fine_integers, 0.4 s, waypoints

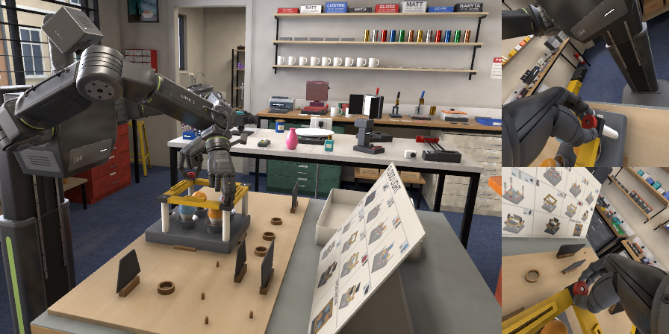R 592 -120 161, 0 0 -100, 49 -87 0, 19, tips 13 23 104, 20 55 105, 6 54 106, -9 36 47, -18 35 43. L 425 53 160, 0 0 -100, 68 74 0, 19, tips 13 -23 104, 20 -55 106, 5 -54 105, -8 -35 47, -18 -35 42. Base. Camera 860 -964 476, -23 94 -26, 97 25 3
59172,-12046,16067,30361,7922,-49,1870,1268,2314,10448,2030,5482,10542,557,5406,10584,-873,3584,4704,-1821,3521,4269,42550,5253,15982,-11419,-29260,36,1929,1274,-2251,10437,2024,-5455,10554,476,-5425,10470,-845,-3529,4725,-1833,-3475,4246,0,0,0

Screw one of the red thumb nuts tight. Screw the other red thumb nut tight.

59229,-11928,16777,26619,16658,-117,2515,1240,1910,10461,1998,5846,10541,548,5801,10559,-891,3601,4685,-1785,3522,4260,42543,5364,16691,-2510,-31298,10,2504,1271,-1914,10452,2028,-5849,10568,437,-5784,10493,-893,-3481,4700,-1803,-3478,4233,-1,-10,0
